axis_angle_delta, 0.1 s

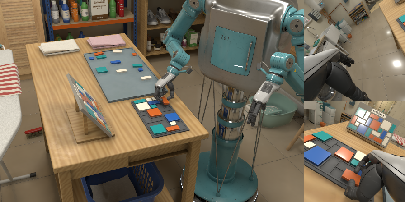R 349 -199 872, 16 27 -95, 86 -50 0, 11, tips 17 28 107, 18 64 108, 7 45 63. L 361 252 1006, -3 0 -100, -100 0 3, 96, tips 15 12 123, 21 -106 124, 4 -106 125. Base. Camera 1524 619 1782, -67 -51 -54, -62 78 3

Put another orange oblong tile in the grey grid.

right position: 0.0 -0.1 -0.2; rotation: 0.96 -0.29 0.00 0.7; gripper: 0.0; thumb: 0.0 0.6 -0.3; index: 0.1 -0.7 -0.3; middle: 0.0 0.0 0.0
left position: 0.0 0.0 0.0
base: 0.0 0.0 0.0
